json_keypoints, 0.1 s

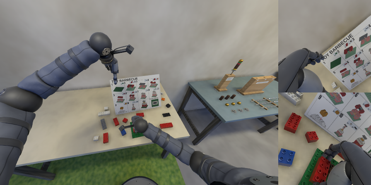R 480 -27 34, -1 2 -100, 100 8 -1, 58, tips 15 9 125, 23 81 125, 6 81 125, -10 43 56, -22 42 51. L 608 58 396, 0 0 -100, -100 0 0, 96, tips 15 12 123, 21 -106 124, 4 -106 125, -13 -107 122, -28 -104 102. Base. Head -8 41. Camera 133 -11 679, 74 -10 -66, -13 -99 0
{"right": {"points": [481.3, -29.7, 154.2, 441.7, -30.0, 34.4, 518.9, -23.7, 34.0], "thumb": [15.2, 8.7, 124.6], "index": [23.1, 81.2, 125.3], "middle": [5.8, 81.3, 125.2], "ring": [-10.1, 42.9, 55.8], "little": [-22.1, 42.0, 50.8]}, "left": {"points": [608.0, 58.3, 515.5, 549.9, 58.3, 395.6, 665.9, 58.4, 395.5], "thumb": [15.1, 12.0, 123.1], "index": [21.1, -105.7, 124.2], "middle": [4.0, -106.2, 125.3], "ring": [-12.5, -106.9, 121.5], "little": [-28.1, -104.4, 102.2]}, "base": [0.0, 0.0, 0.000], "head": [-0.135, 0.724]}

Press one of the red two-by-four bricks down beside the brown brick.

{"right": {"points": [481.3, -29.7, 148.0, 449.2, -29.4, 28.2, 511.7, -24.3, 27.9], "thumb": [17.6, 41.7, 118.6], "index": [22.6, 63.9, 123.4], "middle": [5.5, 65.1, 121.3], "ring": [-10.4, 42.3, 56.1], "little": [-21.7, 42.0, 50.7]}, "left": {"points": [608.0, 58.1, 515.6, 549.9, 58.1, 395.6, 665.9, 58.2, 395.5]}}
